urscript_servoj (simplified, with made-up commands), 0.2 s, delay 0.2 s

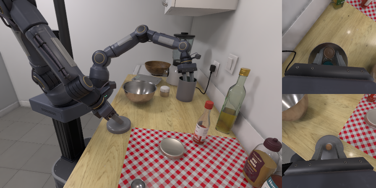R joints 10 19 -7 123 45 28 67, 433 -192 45, 35 50 -79, 82 -58 0, 43. L joints 19 49 33 59 -30 59 145, 680 224 110, 33 -30 -90, -67 -74 0, 38. Torso joints 541. Camera 719 -640 430, -34 83 -44, 92 40 5
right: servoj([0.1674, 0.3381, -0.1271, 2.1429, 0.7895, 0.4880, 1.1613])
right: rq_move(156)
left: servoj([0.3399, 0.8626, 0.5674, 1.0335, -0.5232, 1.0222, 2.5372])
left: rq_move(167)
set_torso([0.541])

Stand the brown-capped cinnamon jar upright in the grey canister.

right: servoj([0.1682, 0.3395, -0.1273, 2.1422, 0.7895, 0.4885, 1.1606])
left: servoj([0.3410, 0.8714, 0.5608, 1.0373, -0.5234, 1.0113, 2.5365])
left: rq_move(190)
